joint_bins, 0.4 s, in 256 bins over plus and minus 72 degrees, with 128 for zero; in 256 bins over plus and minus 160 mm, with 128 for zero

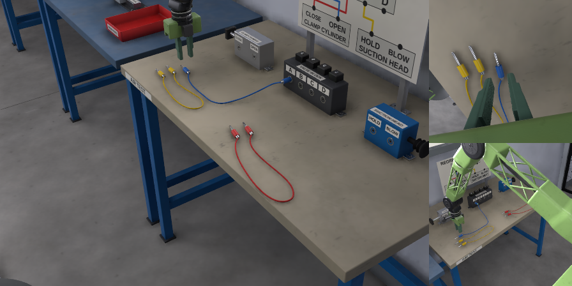R joints -10 56 96 0 28 -76, 899 155 53, 0 0 -100, 100 -6 0, 26. Torso joints 795. Base. Camera 179 -1289 853, 40 71 -58, 85 -52 -5

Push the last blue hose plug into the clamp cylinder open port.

128 132 128 128 124 128 63 128 128 128 128
